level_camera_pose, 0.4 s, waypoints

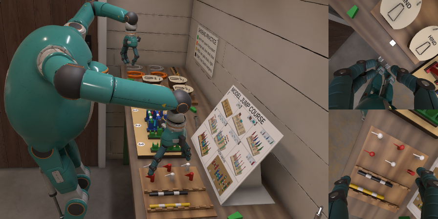R 70 582 831, -2 99 12, 78 -6 62, 126, tips 0 -76 146, 12 74 147, -12 74 147. L -149 496 1647, 1 100 0, 80 -1 -60, 28, tips 0 23 145, 12 -22 146, -12 -22 147. Base. Camera 685, 4 42 90, 100 -9 0
R517645458498599512578494562126t500500500i500500500m500500500 L463624662501600500580499440028t500500500i500500500m500500500 B500500500

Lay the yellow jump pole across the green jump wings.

R519653437497599515595498531126m500499499 Lt500501500
